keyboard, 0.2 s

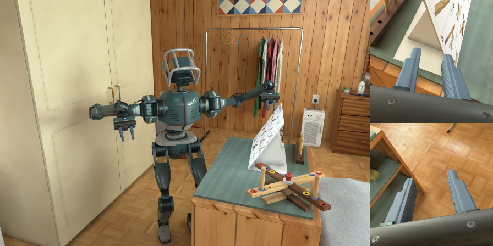R -294 520 1352, 29 58 -77, -94 0 -35, 41. L 550 485 1763, -11 57 -82, -99 -2 12, 29. Base. Camera 1544, 0 31 95, 100 1 0

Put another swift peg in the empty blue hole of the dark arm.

L> d39 f25 s3 e1 l1
